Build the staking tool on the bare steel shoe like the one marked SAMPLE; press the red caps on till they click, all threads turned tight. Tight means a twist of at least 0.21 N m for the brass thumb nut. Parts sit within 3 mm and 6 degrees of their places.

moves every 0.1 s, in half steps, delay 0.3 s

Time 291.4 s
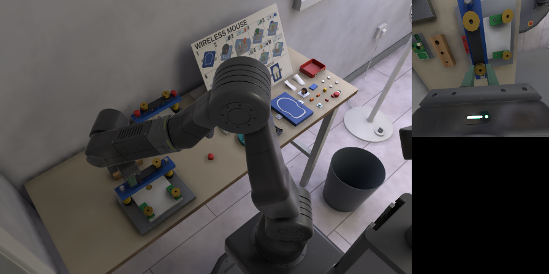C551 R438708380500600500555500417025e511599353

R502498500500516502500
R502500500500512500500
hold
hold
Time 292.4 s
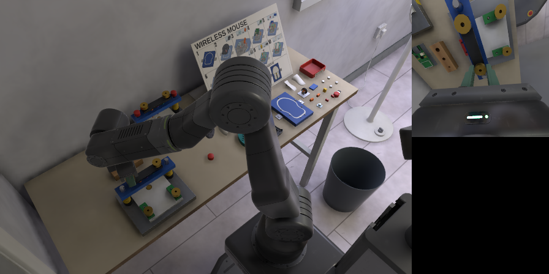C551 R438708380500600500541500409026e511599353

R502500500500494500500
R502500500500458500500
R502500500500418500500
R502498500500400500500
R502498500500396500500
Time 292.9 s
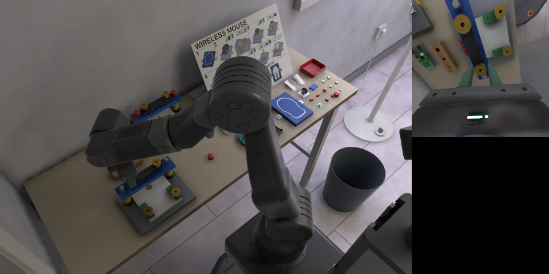C551 R438708380500600500542500409033e511599353

R502498500500396500500
R502498500500396500500
R502498500500396500500
R502498500500404500467
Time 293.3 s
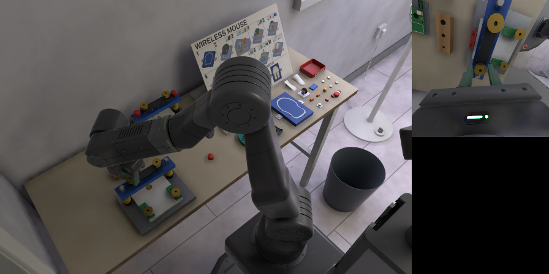C551 R438708380500600500585500448033e511599353

R502500500498440500500
R502500500498478500500
hold
hold
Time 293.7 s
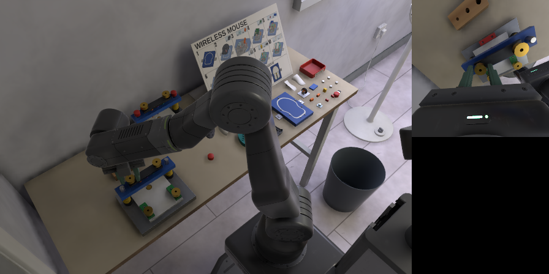C551 R438708380500600500597500523033e511599353

hold
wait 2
R502498500500514500500
R502498500500526500500
R502498500500532500500
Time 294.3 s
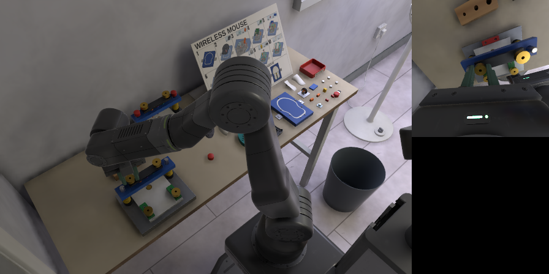C551 R438708380500600500592500540026e511599353

R502498500500534500500
R502498500502534500500
R502498500502530500500
R502498500500520500500
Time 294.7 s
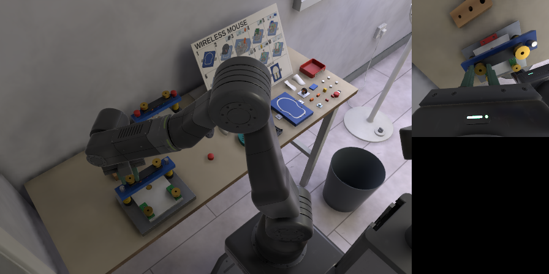C551 R438708380500600500596500527027e511599353

hold
hold
R502500500500512500500
R502500500500526500500
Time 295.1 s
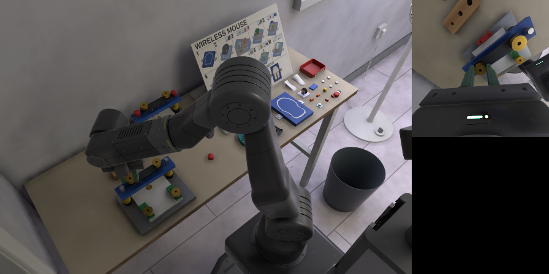C551 R438708380500600500600500508027e511599353

R502498500500530500500
R502498500500530500500
R502498500500530502500
R502498500500530502500
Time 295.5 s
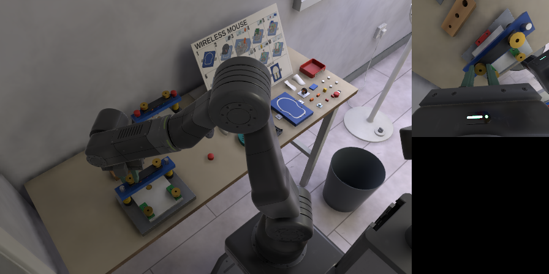C551 R438708380500600500600500497026e511599353

R502498500500522500500
hold
hold
R502498500500516500500
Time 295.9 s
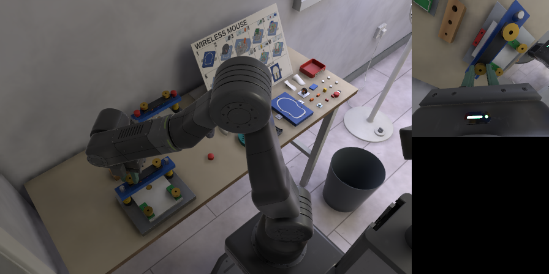C551 R438708380500600500598500479026e511599353

R502498500500530500500
R502500500500534500500
R502500500500534500500
R502500500500534500500
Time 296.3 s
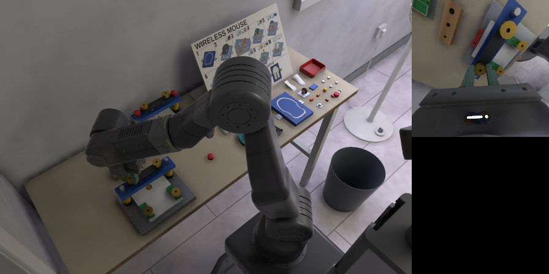C551 R438708380500600500595500470026e511599353

R502498500500532500500
R502498500500520500500
hold
hold
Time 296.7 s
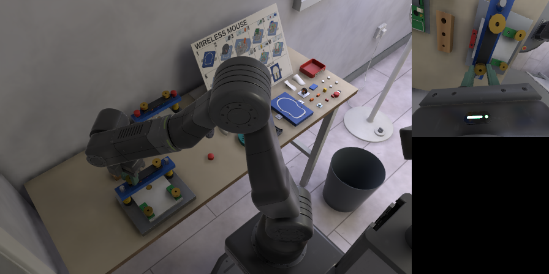C551 R438708380500600500586500448027e511599353

R502498500500502500510
hold
hold
hold
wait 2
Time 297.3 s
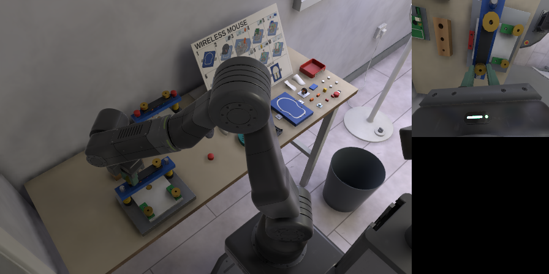C551 R438708380500600500581500441027e511599353

hold
R502490500
R502480500500498502500
R502480500500490502500
R504486500500480500500
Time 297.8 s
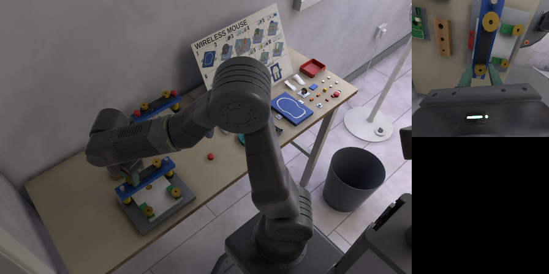C551 R438708380500600500580500440037e511599353

R504486502500464500500
R506482505500448500500
R513484509500436500500
R521490514500430500500
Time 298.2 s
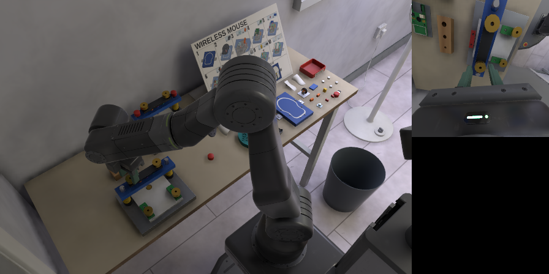C551 R438704380500600500585500447037e513598353

R526496517500428500500
R526498519500426500500
R526500519500426500500
R526500519500426500500
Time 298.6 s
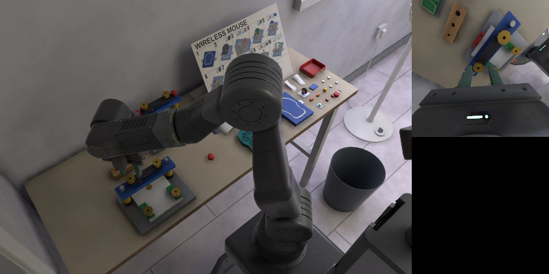C551 R440701382500600500599500490037e516597353

R528498519500426500500
R528498521500426500500
R526498519502426500500
R526500519502426500500
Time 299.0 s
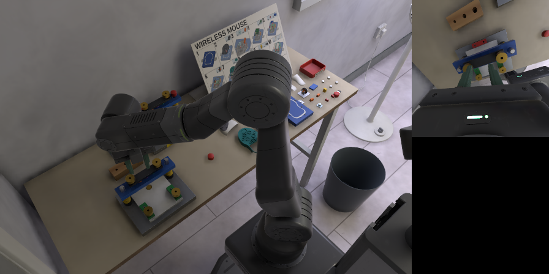C551 R446701386500600500590500544037e519596354

R528500519500426500500
R526500519500426500500
R520504516500430500500
R517510510500436498500
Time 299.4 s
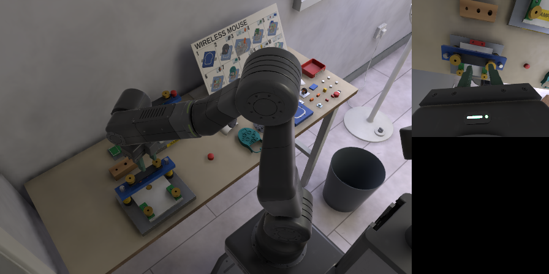C551 R451701390500600500553500585037e523595354

R510514505500446498500
R504514502500456500500
R502510502500470502500
R502508500500482500500
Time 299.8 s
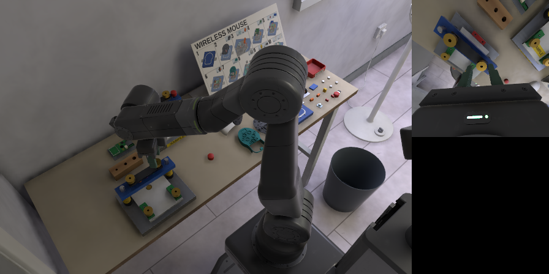C551 R456702393500600500503500600037e524595355

R502514498
R500518498502498500463
R500512500
R502504500
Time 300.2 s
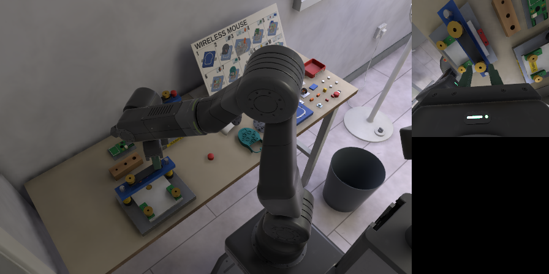C551 R456705394500600500478500598037e523595355

hold
hold
hold
R502500500498504500500
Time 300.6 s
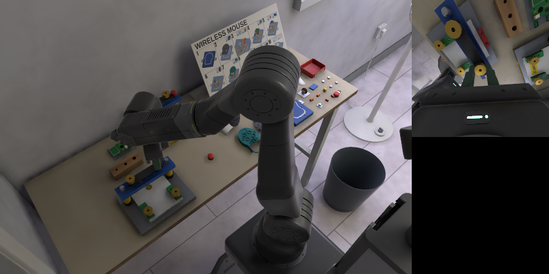C551 R456708394500600500477500597025e522596356

R502500500498510500500
R502500500500524500500
R502500498500538500500
R502500498500544500500
R502500498500544500500
R502500500500534500500
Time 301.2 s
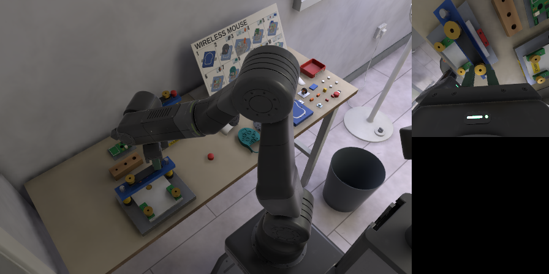C551 R456708394500600500481500598025e522596356

R502500500500522500500
R502500500500516500500
R500500500500516500500
R500500500500516502500
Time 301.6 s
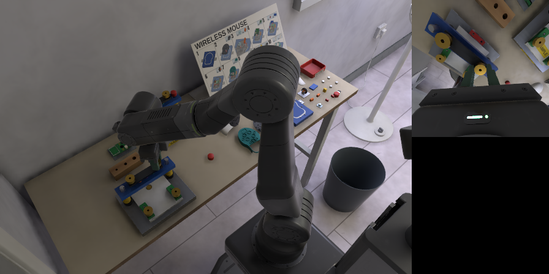C551 R456708394500600500511500599027e522596356

R502500500500516502500
R502500500500526500500
R502500500500536500500
R500500500500540500500
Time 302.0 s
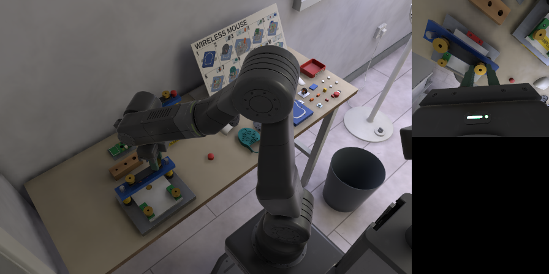C551 R456708394500600500523500597027e522596356

R502500500500540500500
R502500500500540500500
R502500500500540500500
R500500500500544500500
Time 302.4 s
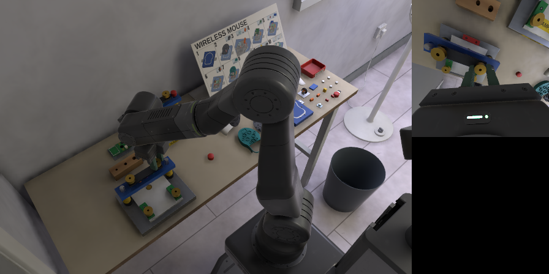C551 R456708394500600500545500589026e522596356

R500500500500542500500
R502500500500532500500
R502500500500522500500
R502500500500518500500
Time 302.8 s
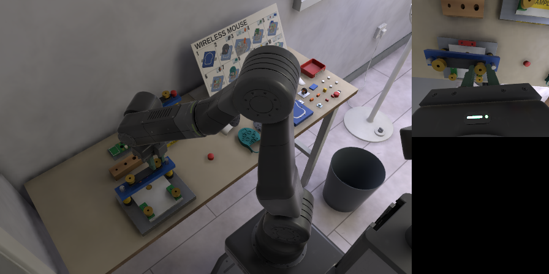C551 R456708394500600500569500573027e522596356

R502500500500516500500
R502500500500514500500
R502500500500514500500
hold
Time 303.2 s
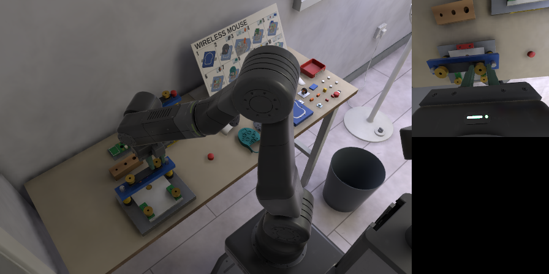C551 R456708394500600500580500560027e522596356

R502500500500504500500
hold
hold
R502500500500502500510
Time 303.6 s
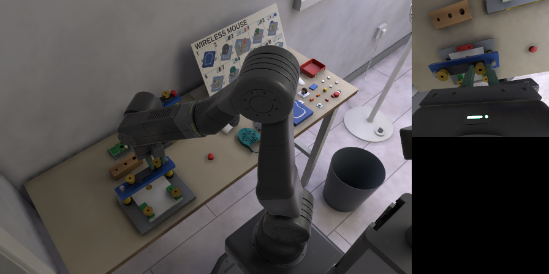C551 R456708393500600500585500552027e522596356

R502500500500502500509
hold
hold
R502488500
R502472500
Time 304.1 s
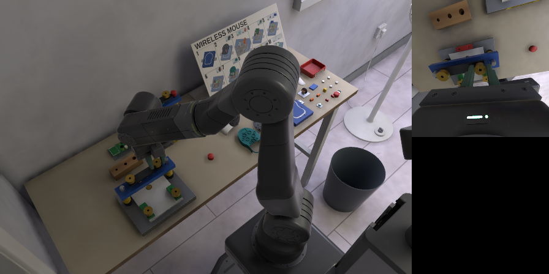C551 R456708393500600500586500552036e522596356

R506462505500504500500
R515462510500510500500
R530476517500522500503
R547496527500538500500
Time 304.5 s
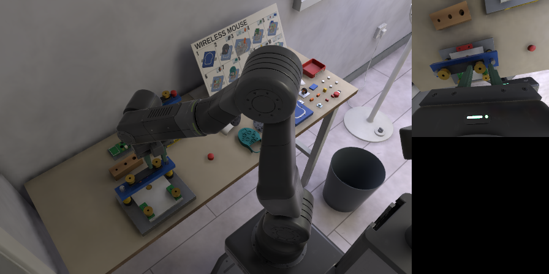C551 R456706394500600500586500551036e523595355

R564516539500552500500
R579534549500564500500
R587546554500572500500
R589550556502574500500
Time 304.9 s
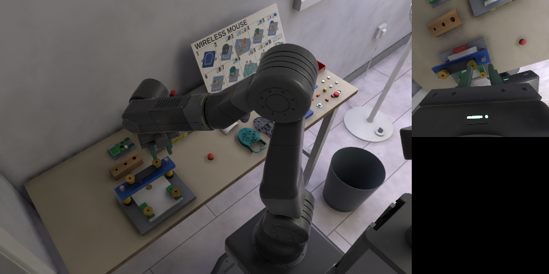C551 R462700397500600500593500536036e529594355

R585552553502572500500
R581552549500566498500
R568554542500556498500
R553556532502542498500
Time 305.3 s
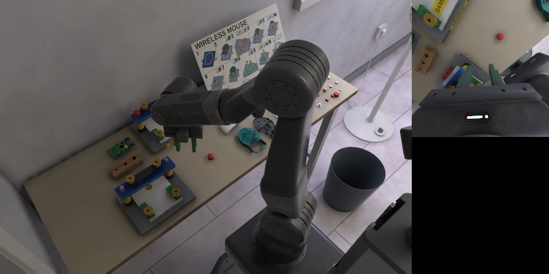C551 R480710409500600500599500485039e532594357

R534552520502528500500
R517540510
R506524503500504500500
hold
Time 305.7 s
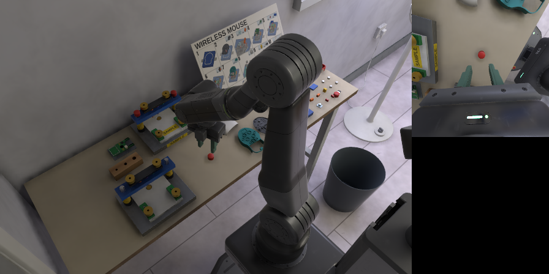C551 R495721418500600500584500445039e529595365

hold
hold
hold
hold
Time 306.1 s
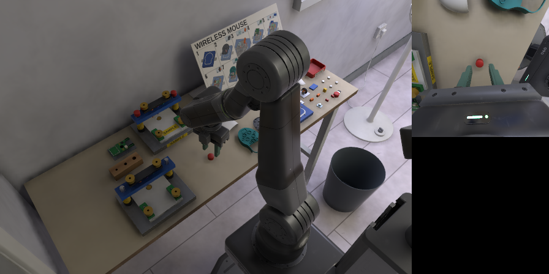C551 R497727419500600500580500440039e526597369

hold
hold
R498500500
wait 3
R500510498
R500520498
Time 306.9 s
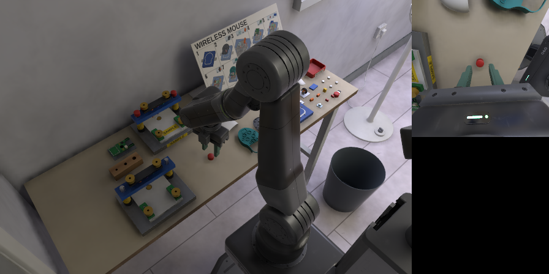C551 R497727419500600500580500440039e526597369

R500532500
R500536500
R500530500
R502520500
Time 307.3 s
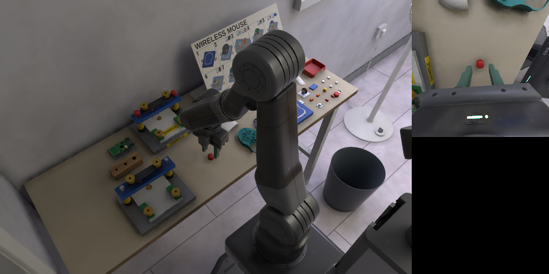C551 R497730419500600500580500440039e524597370

hold
R500502498
R500500498500500500461
hold
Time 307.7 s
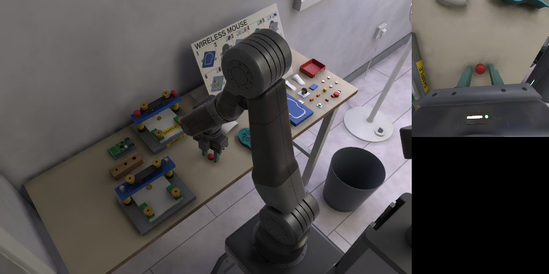C551 R497737419500600500580500440039e519600375

hold
hold
hold
hold
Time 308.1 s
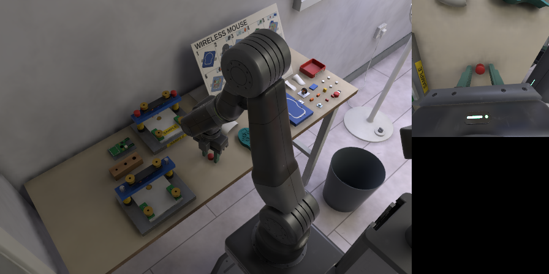C551 R497737419500600500580500440033e519600375

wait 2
R500480500
R498460498
R491434493
R479416486
R459414471
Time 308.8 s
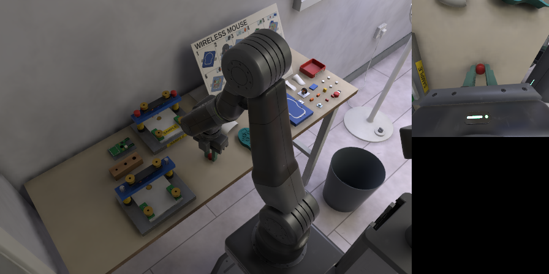C551 R497735419500600500580500440021e520599374

R438424461
R421436453
R411446446500500500500
R411456446
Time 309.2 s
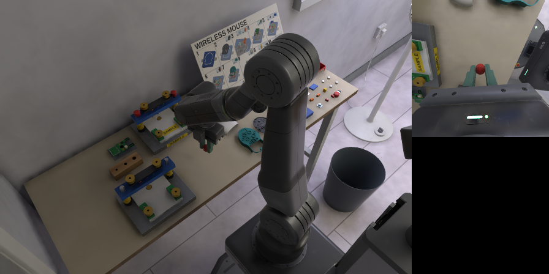C551 R492719416500600500580500440021e530595363

R419464451
R436482461
R455500471
R475514485
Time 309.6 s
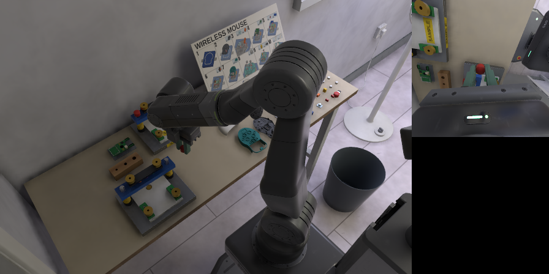C551 R473706405500600501580500440021e531594356

R490518495
R498514498
hold
hold
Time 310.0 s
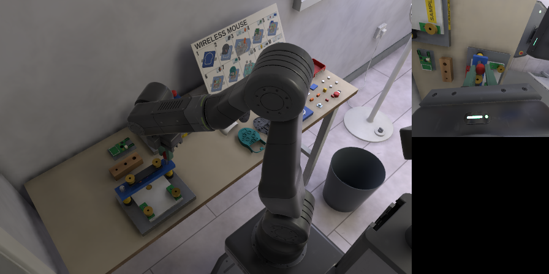C551 R463705399500600500580500440021e526595356

hold
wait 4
R502504502
R500510502
R500514502
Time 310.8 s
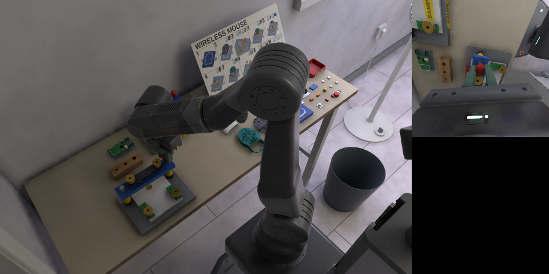C551 R462707398500600500580500440021e525595356

R502516500
R502516500
R502516498
R502514500
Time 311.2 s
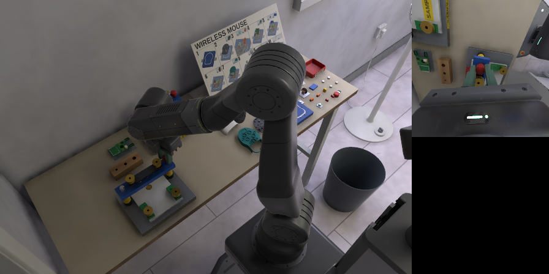C551 R462710399500600500580500440021e524595357

R502520500
hold
hold
R502518500
